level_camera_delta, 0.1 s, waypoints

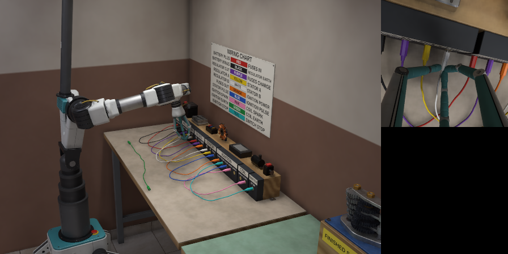R -30 945 2396, 24 97 -1, 11 -3 -99, 3, tips 0 -13 199, 5 2 200, -4 2 199. Base. Camera 997, 0 34 94, 100 0 0

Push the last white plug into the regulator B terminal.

R501499499500499499499t500508497i488493495m512493495 B500500500
